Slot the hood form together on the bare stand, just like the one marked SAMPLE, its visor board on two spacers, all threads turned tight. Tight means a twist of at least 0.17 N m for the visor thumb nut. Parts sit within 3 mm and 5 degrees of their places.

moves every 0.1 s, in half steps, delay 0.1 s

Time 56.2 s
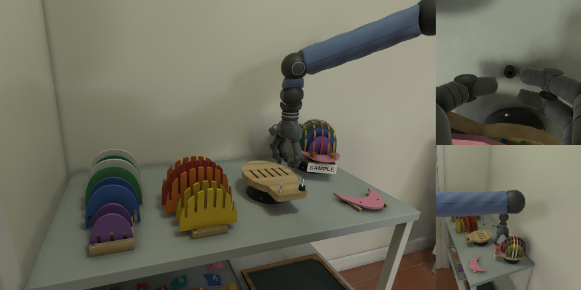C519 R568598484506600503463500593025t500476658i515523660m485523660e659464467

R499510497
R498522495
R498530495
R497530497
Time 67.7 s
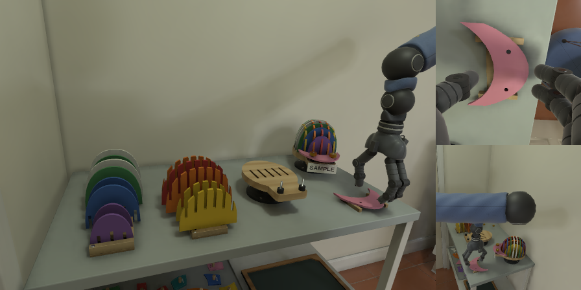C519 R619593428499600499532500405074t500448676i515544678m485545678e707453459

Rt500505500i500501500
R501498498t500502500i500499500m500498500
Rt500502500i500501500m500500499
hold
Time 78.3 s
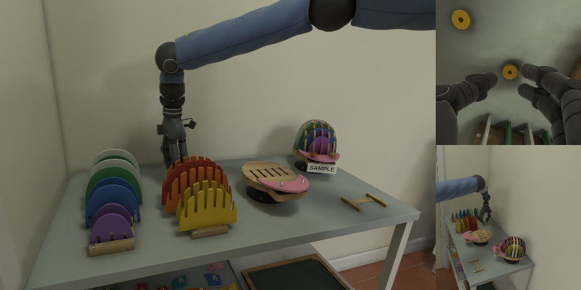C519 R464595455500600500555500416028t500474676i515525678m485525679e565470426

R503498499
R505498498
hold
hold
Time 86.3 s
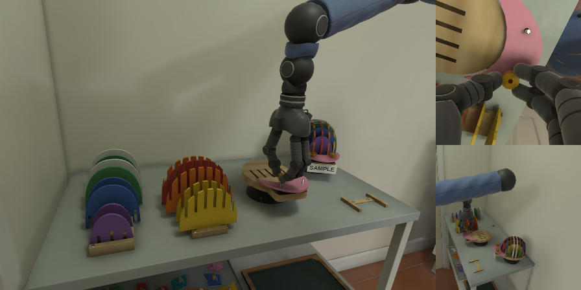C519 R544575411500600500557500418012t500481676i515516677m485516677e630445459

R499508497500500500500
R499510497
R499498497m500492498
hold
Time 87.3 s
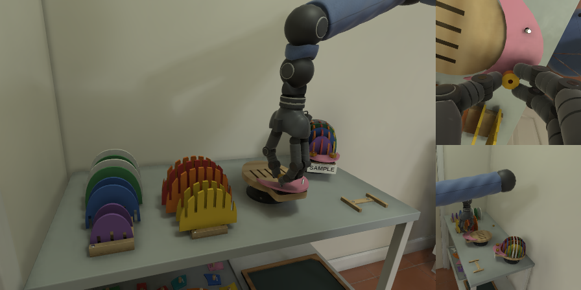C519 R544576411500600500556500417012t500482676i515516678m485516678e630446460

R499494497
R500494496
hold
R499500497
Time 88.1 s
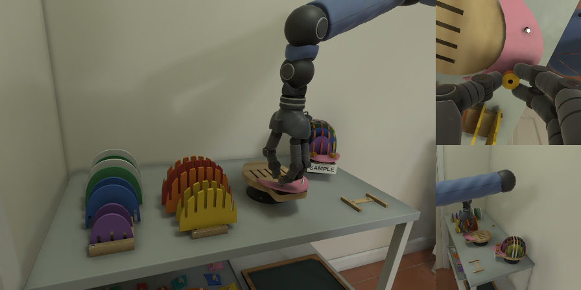C519 R544576411500600500556500417012t500482676i515516678m485516678e629447460

R499506497
R501504498
R501504498
hold
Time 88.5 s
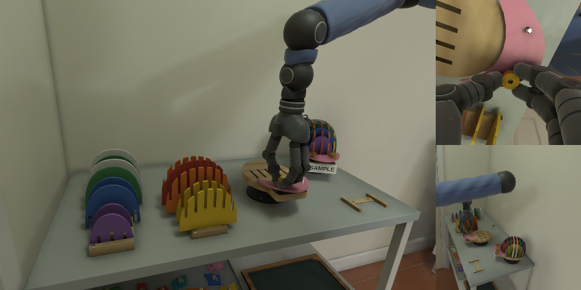C519 R544578411500600500556500417012t500482676i515516678m485516678e629448460

R499496497
hold
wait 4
R501498498501540498500
R503498499501580498500m500493497
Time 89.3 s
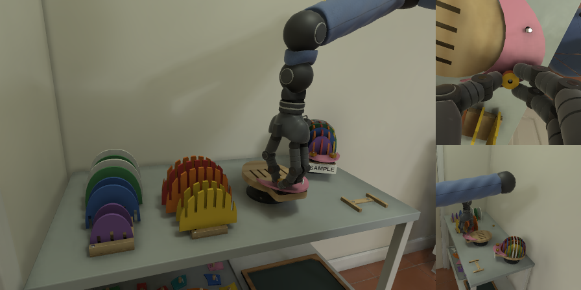C519 R544579411500600500554500416012t500481676i515516678m485516678e629448460

R503498499500570500500t500504499i500498500m500497499
R502498496500534500500t500499500i500501500m500499500
R503496493496498498500t500498500i500502500m500501500e503496499
R507494488489472495500t500497500i500503500m500502500
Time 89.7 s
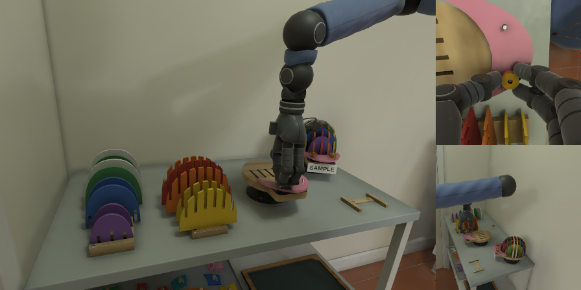C519 R544579410500600499517499401014t500480677i515516678m485517678e630453461

R518492484488470497500t500497500i500505500m500504500
R531494483t500498499i500505500m500506500
R533494475498496499500i500504500
R525494463t500503498i500503500
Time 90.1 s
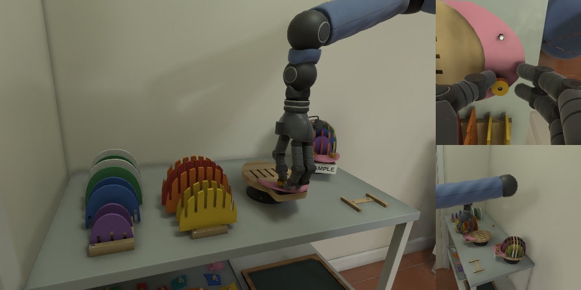C519 R549578408502600494531493405027t500472678i515521678m485521678e634451462

R501492448t500504498
R474490439m500501500
R448492460t500503499
R430500500e449502487
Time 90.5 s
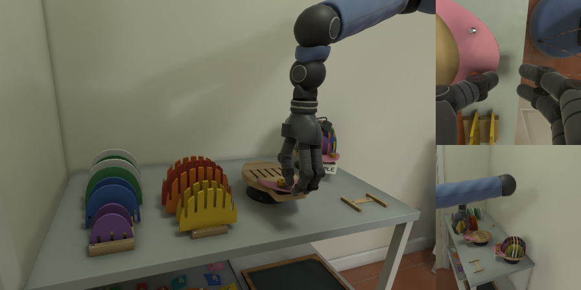C519 R548576398502600494531493405025t500475676i515523678m485523678e630452461

R451506533t500500501e481500494
R489506550e521504507
R524504545e543506512
R537500531
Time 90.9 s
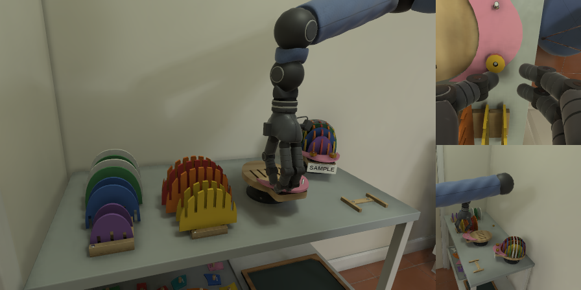C519 R540578406503600493531493405026t500475676i515523678m485523678e625452459

R541498511t500501500
R540496493
R534496476t500504499
R525494463
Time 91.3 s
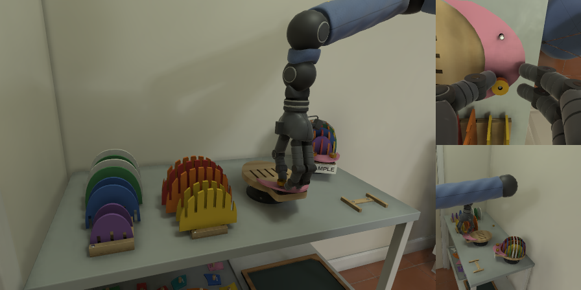C519 R549578408502600493531493405029t500472678i515523678m485523678e634451462

R501492448t500505498
R475490437t500506498
R448492458e445500487
R433500499t500501500e451502488
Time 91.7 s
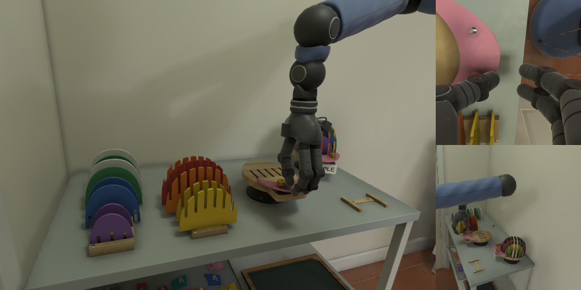C519 R548576398502600494531493405024t500477676i515523678m485523678e630452461

R451506533t500498501e484506497
R489508550e519504506
R522502544
R536498528
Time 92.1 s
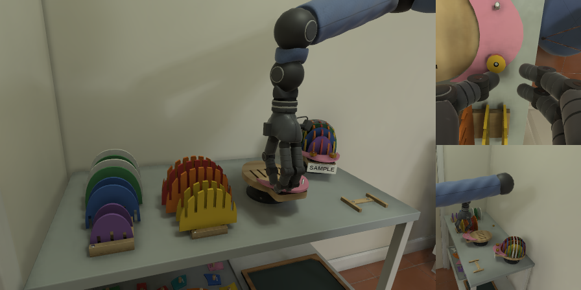C519 R540578406503600493531493405025t500476677i515523678m485523678e625451459

R541498511
R542498494
R534496476
R523494462t500504499
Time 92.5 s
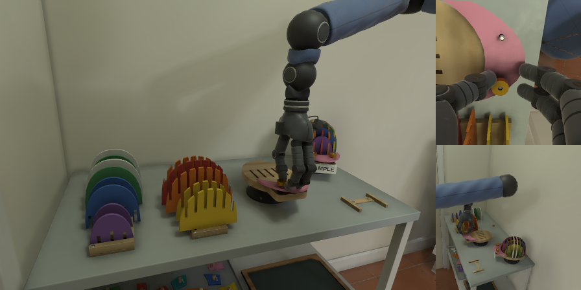C519 R549578408502600493531493405029t500472677i515523678m485523678e634451462

R501490446t500505498
R476488435
R448492458t500504499e442496484
R431502499t500501500
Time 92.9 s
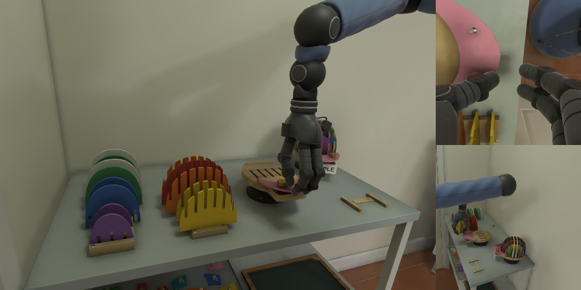C519 R548576398502600494531493405024t500477676i515523678m485524678e630451461

R451506533t500499501
R491506551t500498501
R524502545
R535500530
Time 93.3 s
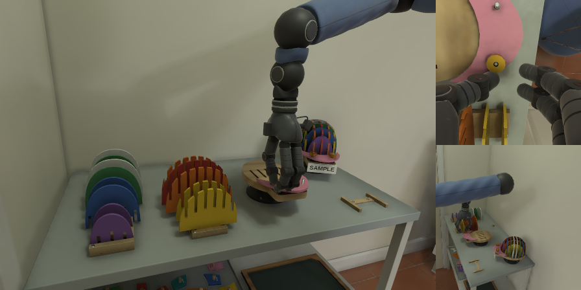C519 R540578406503600493531493405025t500476677i515523678m485524678e625451459

R529498513
R514498502
R502498494t500503499
hold
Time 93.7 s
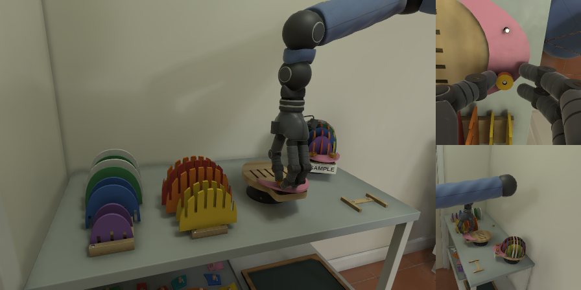C519 R545578409502600493531493405028t500473677i515523678m485524678e632452461

Rt500504498
R510498491
R525496487t500505498
R533494475
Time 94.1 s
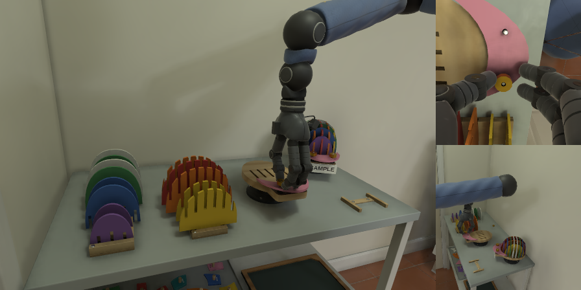C519 R547578409503600493531493405029t500472677i515523678m485524678e632452461

R525492463t500506499
R501492448t500506499e482498497
R475490437t500505499e451496488
R450494459e442500484
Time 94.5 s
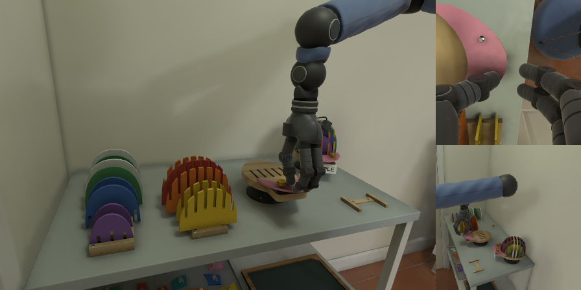C519 R550577401502600493531493405023t500478676i515523678m485524678e633451461

R435500500t500498500
R453506534t500497501
R491506551t500497501
R521504546t500498501
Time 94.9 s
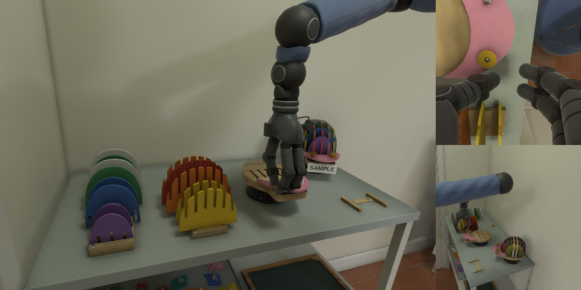C519 R540577403503600493531493405024t500477676i515523678m485524678e623451459

R534500532
R543500512
R542498494
R534494476e522496505
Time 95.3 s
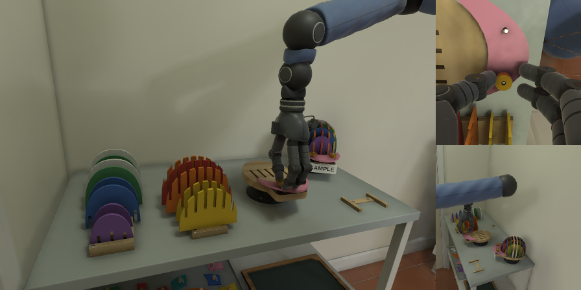C519 R547578409502600493531493405029t500472677i515523678m485524678e632452461

R523492462t500504499e504494500
R501492448e482498497
R476490435t500505498e453500488
R449492456t500505498
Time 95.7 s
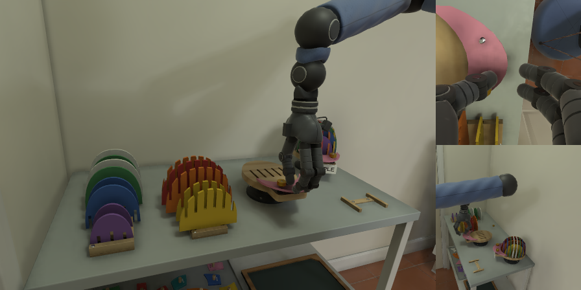C519 R551577402503600494530493405027t500474677i515523678m485524678e633451461

R427498497t500502499
R449506532t500499500
R491506551t500498501
R524504545
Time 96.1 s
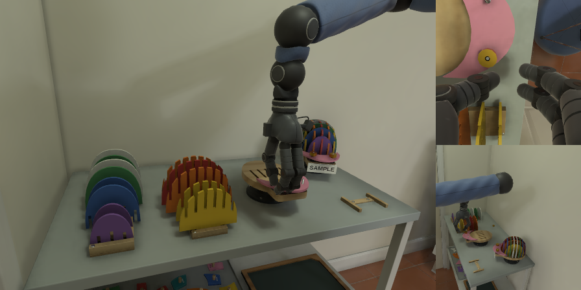C519 R539577403503600493531493405024t500477676i515523678m485524678e623451459

R535500530
R542498509
R542498494e534494506
R533496475e520494504
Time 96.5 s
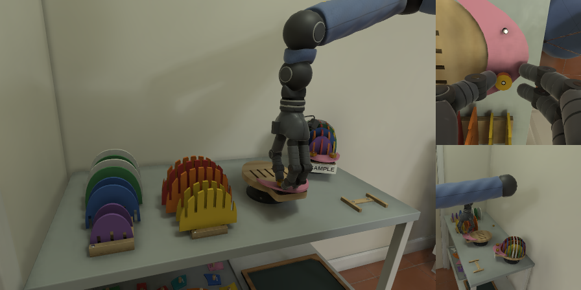C519 R547578409502600493531493405029t500472677i515523678m485524678e632452461

R523494462t500504499
R501492448t500505499
R477492438t500505499
R447494456t500505499
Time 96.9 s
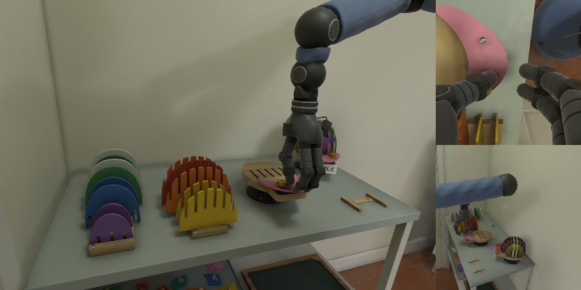C519 R551577402503600494530493405027t500474677i515523678m485524678e633450461

R428498495t500502499
R449504532t500499500
R491506551e522498505
R524504545e545500513
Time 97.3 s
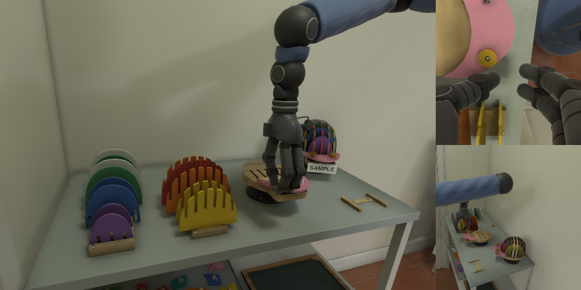C519 R539577403503600493531493405024t500477676i515523678m485524678e623452459

R535498530t500499500e548502514
R541498511e543502512
R542498494e537502510
R534498476e522502505
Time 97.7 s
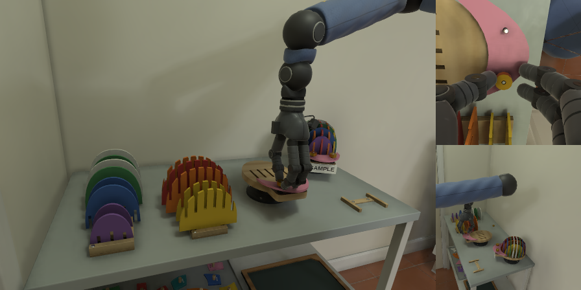C519 R548578409502600493531493405029t500472677i515523678m485524678e634451462

R523496462t500504499
R501494446t500505499
R478492436
R449494456t500504499
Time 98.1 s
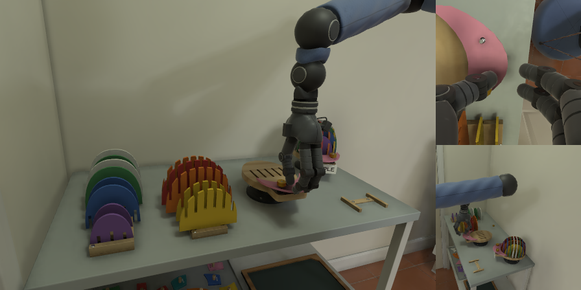C519 R551577402503600494530493405027t500474677i515523678m485524678e633451461

R429498498t500501500
R449502532t500499500e483502495
R490504548e520498504
R524502545
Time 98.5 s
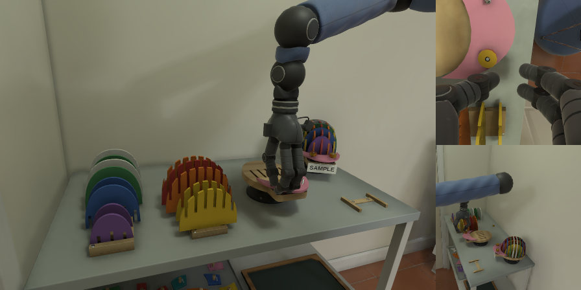C519 R539577403503600493531493405025t500476676i515523678m485524678e623451459

R535498530
R530498515
R514500502t500502500
hold
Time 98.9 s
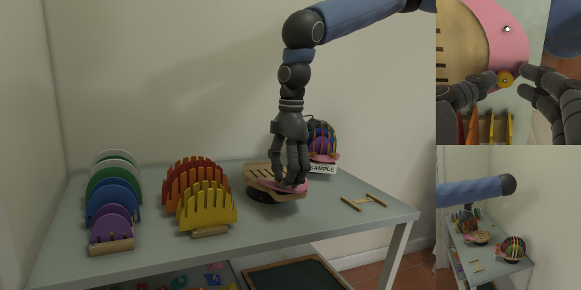C519 R545578409502600493531493405028t500473677i515523678m485524678e631451461

hold
R498500495500492500500t500503500
R494502498506456502500
R490502502510418507500t500504499e477472488
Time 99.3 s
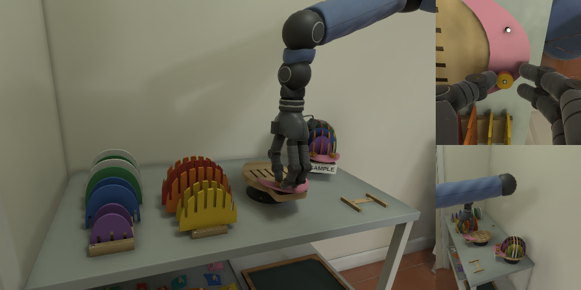C519 R545578410502600494537494407027t500474677i515523678m485524678e632451461

R490500502510400507500
R494498499505402504500t500501499
R497498497500404500500t500499500
R500498496500402500500e492476492
